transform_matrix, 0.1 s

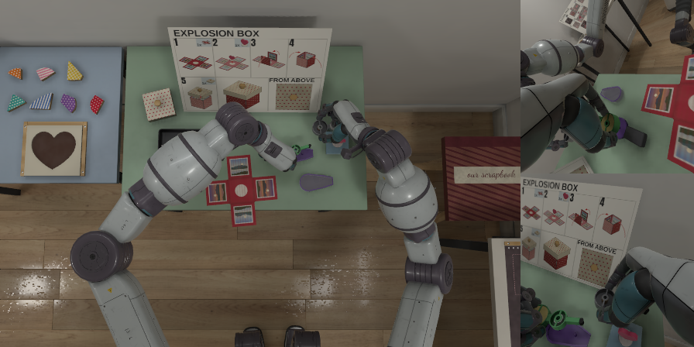R 870 -130 98, -3 46 -89, 100 7 0, 23, tips 21 28 153, 23 85 155, 9 56 79. L 795 -10 81, 21 -17 -96, 60 80 -1, 20, tips 21 -31 153, 22 -87 155, 8 -56 79. Base. Camera 592 54 1317, 12 0 -99, -2 -100 0
right matrix: -0.060 0.998 -0.028 0.870 0.887 0.066 0.458 -0.130 0.459 0.003 -0.889 0.098; gripper: 0.023; thumb: 0.021 0.028 0.153; index: 0.023 0.085 0.155; middle: 0.009 0.056 0.079
left matrix: -0.772 0.600 0.211 0.795 0.576 0.800 -0.167 -0.010 -0.269 -0.008 -0.963 0.081; gripper: 0.020; thumb: 0.021 -0.031 0.153; index: 0.022 -0.087 0.155; middle: 0.008 -0.056 0.079
base: 0.000 0.000 0.000

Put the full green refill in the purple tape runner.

right matrix: -0.061 0.998 -0.027 0.870 0.886 0.066 0.459 -0.130 0.459 0.004 -0.888 0.099; gripper: 0.008; thumb: 0.022 0.035 0.152; index: 0.024 0.078 0.154; middle: 0.009 0.056 0.080
left matrix: -0.678 0.712 0.184 0.799 0.686 0.702 -0.188 -0.028 -0.263 -0.001 -0.965 0.063; gripper: 0.005; thumb: 0.023 -0.046 0.150; index: 0.024 -0.071 0.151
